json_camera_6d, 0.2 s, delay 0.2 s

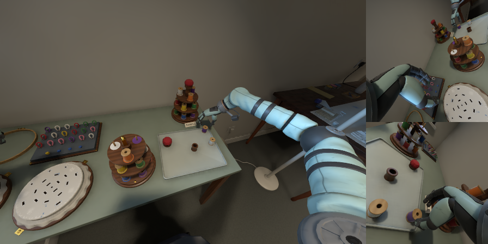R 122 9 644, -9 70 71, -98 -19 6, 40, tips 12 13 105, 20 65 105, 6 66 105. L -410 54 244, -8 70 71, -27 67 -69, 39, tips 12 -13 104, 20 -65 105, 5 -65 105. Base. Head -20 31. Camera 519, 9 -70 -71
{"right": {"position": [0.122, 0.009, 0.644], "rotation": [-0.179, 0.685, -0.706, -0.980, -0.189, 0.065], "gripper": 0.040, "thumb": [0.012, 0.013, 0.105], "index": [0.020, 0.065, 0.105], "middle": [0.006, 0.066, 0.105]}, "left": {"position": [-0.410, 0.054, 0.244], "rotation": [0.960, 0.245, -0.134, -0.268, 0.671, -0.692], "gripper": 0.039, "thumb": [0.012, -0.013, 0.104], "index": [0.020, -0.065, 0.105], "middle": [0.005, -0.065, 0.105]}, "base": [0.000, 0.000, 0.000], "head": [-0.346, 0.546]}

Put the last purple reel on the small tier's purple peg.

{"right": {"position": [0.124, 0.009, 0.647], "rotation": [-0.186, 0.689, -0.701, -0.978, -0.196, 0.066], "gripper": 0.040, "thumb": [0.013, 0.013, 0.105], "index": [0.020, 0.066, 0.105], "middle": [0.006, 0.066, 0.105]}, "left": {"position": [-0.410, 0.055, 0.244], "rotation": [0.960, 0.245, -0.134, -0.268, 0.671, -0.691], "gripper": 0.039, "thumb": [0.013, -0.014, 0.104], "index": [0.020, -0.066, 0.105], "middle": [0.005, -0.065, 0.105]}, "base": [0.000, 0.000, 0.000], "head": [-0.345, 0.546]}
